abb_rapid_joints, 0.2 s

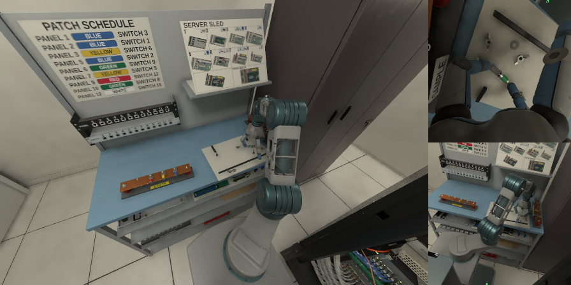R joints 59 -35 30 94 0 56 -103, 529 -313 31, 0 0 -100, 19 98 0, 57, tips 0 -38 158, 124 0 138, 0 38 158, -124 0 138. Torso joints 550. Base. Camera 17 134 675, 67 -25 -70, -35 -94 0
MoveAbsJ [59.0,-34.9,29.8,93.8,-0.1,56.5,-102.9], vmax, fine, tool0;
g_MoveTo 56.8;
Set_thumb [0.0,-37.8,157.5];
Set_index [123.9,0.0,138.2];
Set_middle [0.0,38.1,157.6];
Set_ring [-124.2,0.0,138.0];
Set_torso [549.6];
Set_base [0.0,0.0,0.0];

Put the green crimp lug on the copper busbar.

MoveAbsJ [59.0,-34.9,30.3,94.3,-0.1,55.3,-102.9], vmax, fine, tool0;
g_MoveTo 56.9;
Set_thumb [0.0,-37.7,157.9];
Set_index [123.5,0.0,138.0];
Set_middle [0.0,37.8,157.7];
Set_ring [-124.2,0.0,138.1];
Set_base [-0.1,0.0,0.0];
